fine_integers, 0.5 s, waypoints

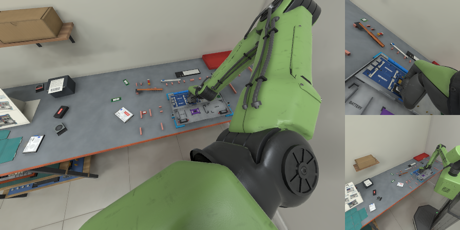R 434 -376 37, 3 -2 -100, 95 -31 4, 0, tips 21 44 80, 18 46 124, 6 43 74, -10 40 66. Base. Camera 108 -36 616, 44 -27 -86, -53 -85 0
43426,-37581,3698,25187,18193,239,0,2126,4399,8022,1768,4578,12378,584,4341,7421,-954,4024,6631,0,0,0

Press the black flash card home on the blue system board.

43418,-37601,1818,25186,18192,238,0,2139,4430,8002,1720,4625,12393,580,4358,7480,-949,3972,6685,5,0,-3
